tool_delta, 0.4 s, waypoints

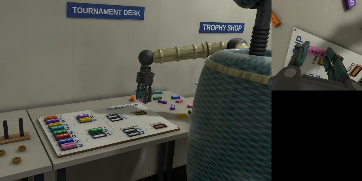R 70 475 1414, 0 100 1, 59 0 -81, 55. Base. Camera 545, 2 29 96, 100 -5 0

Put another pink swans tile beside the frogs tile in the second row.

R384551499500499448489 B500500500
